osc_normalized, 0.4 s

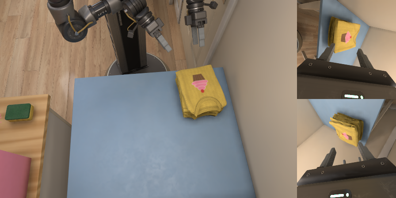R 305 57 966, 70 37 -60, -69 16 -71, 70. L 334 192 964, 70 -11 -70, 69 -15 71, 70. Camera 783 -210 1687, -37 14 -92, 38 93 -1

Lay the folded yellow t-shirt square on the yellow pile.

done
